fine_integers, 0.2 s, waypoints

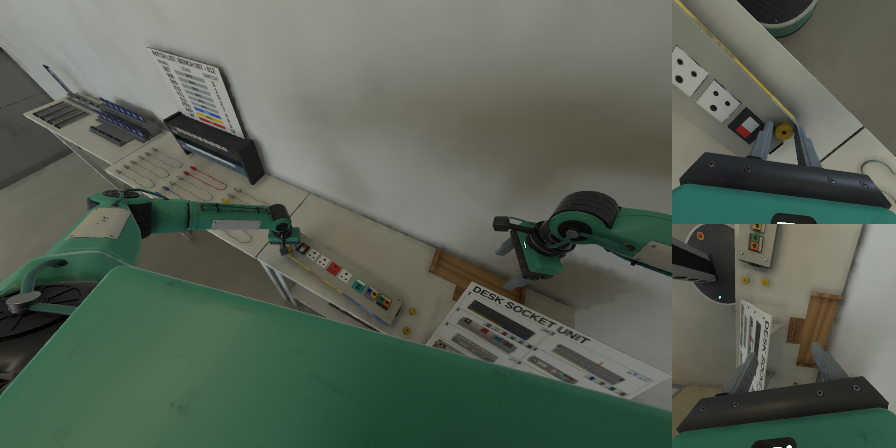R 445 -333 342, 0 0 -100, 100 5 0, 79. L 501 306 56, 0 0 -100, -26 96 0, 32. Base. Head 14 55. Camera 125 17 856, 55 14 -82, 24 -97 0
44522,-33293,34164,21658,22739,-43,7873,50055,30615,5573,4152,-31104,38,3220,0,0,0,2458,9616

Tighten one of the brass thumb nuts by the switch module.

44521,-33313,34153,21661,22743,-41,7873,50077,30652,5626,11586,-29169,41,3219,-3,4,-3,2454,9614
